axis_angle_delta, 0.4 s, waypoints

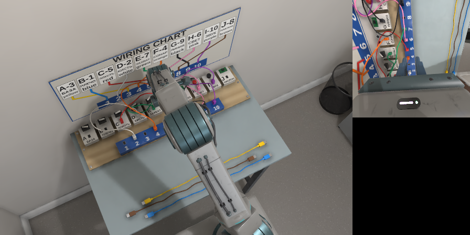R 582 0 200, -4 -8 -100, -100 -1 4, 22. Base. Camera 41 237 1358, 39 -20 -90, -44 -90 1

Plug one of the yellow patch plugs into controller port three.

position: -11.8 9.0 -0.2; rotation: 0.96 0.27 -0.10 24.0
base: 0.0 0.0 0.0
